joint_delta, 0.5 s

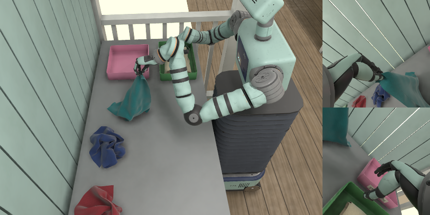R joints 23 41 -15 135 50 -106 76, 468 -228 137, 26 0 -97, 97 0 26, 58, tips 13 4 105, 18 74 106, 4 75 106. L joints 67 17 -20 108 61 -137 97, 573 70 309, 31 -7 -95, -95 -9 -30, 0, tips 12 -31 106, 18 -39 104, 2 -42 107. Torso joints 237. Base. Camera 483 920 1067, 0 -65 -76, -100 2 -2

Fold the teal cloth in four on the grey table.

R498500498498497503499500t500500500i500500500m500501500 L554488541515586382491501t501489497i499504499m501504498 T501 B500500500
